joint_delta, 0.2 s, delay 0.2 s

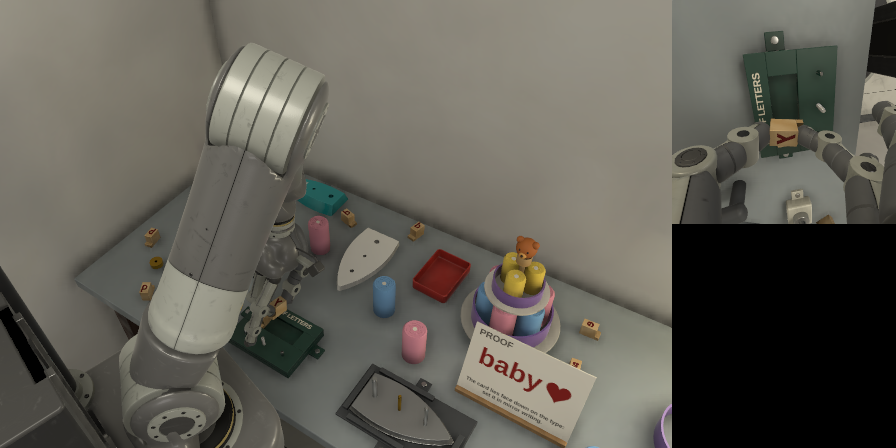R joints 23 25 59 137 -39 48 -143, 324 181 89, -15 -2 -99, -98 -13 15, 22, tips 0 -24 175, 30 94 177, 0 21 178, -30 94 177. Torso joints 733. Base. Camera -18 -474 996, 43 57 -70, 77 -64 -5

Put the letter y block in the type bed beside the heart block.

R463524493501461498479485t500513496i500500500m500480492r500500500
